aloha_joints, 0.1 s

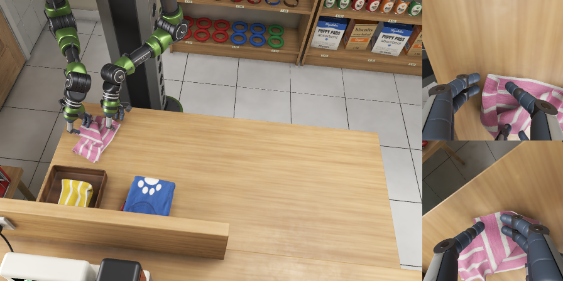R joints -31 -3 97 -32 -73 -122, 452 -61 19, -3 1 -100, -91 41 4, 27, tips 0 -22 146, 12 22 147, -12 22 147. L joints -29 -15 108 -18 -57 -152, 401 73 23, 0 0 -100, 99 -10 0, 43, tips 0 31 146, 12 -30 147, -12 -30 147. Torso joints 673. Base. Camera 1303 588 1356, -55 -6 -83, -17 99 4
[-0.511, -0.254, 1.888, -0.308, -0.998, -2.652, 0.34, 0.000, 0.031, 0.146, 0.012, -0.030, 0.147, -0.012, -0.030, 0.147, -0.534, -0.048, 1.689, -0.554, -1.266, -2.122, 0.22, 0.000, -0.022, 0.146, 0.012, 0.022, 0.147, -0.012, 0.022, 0.147, 0.673, 0.000, 0.000, 0.000]

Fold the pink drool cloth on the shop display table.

[-0.511, -0.255, 1.881, -0.309, -0.990, -2.650, 0.35, 0.000, 0.031, 0.146, 0.012, -0.030, 0.147, -0.012, -0.030, 0.147, -0.533, -0.049, 1.679, -0.555, -1.258, -2.116, 0.22, 0.000, -0.023, 0.146, 0.012, 0.021, 0.147, -0.012, 0.022, 0.147, 0.673, 0.000, 0.000, 0.000]
